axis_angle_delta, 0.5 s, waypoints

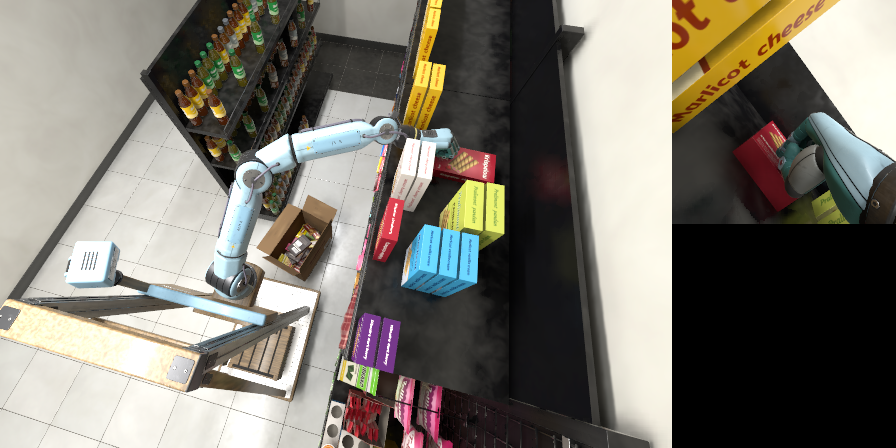R 645 -702 1639, -7 -63 -77, 32 -75 58, 0, tips 21 44 80, 16 52 126, 6 44 74, -10 40 66, -22 38 60. Camera 46 -499 2352, 38 10 -92, 24 -97 -1

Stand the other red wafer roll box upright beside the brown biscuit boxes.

position: 0.3 1.6 -0.2; rotation: 0.62 0.53 0.58 0.1; thumb: 0.0 0.0 0.0; index: 0.1 -0.6 -0.2; middle: 0.0 0.0 0.0; ring: 0.0 0.0 0.0; little: 0.0 0.0 0.0
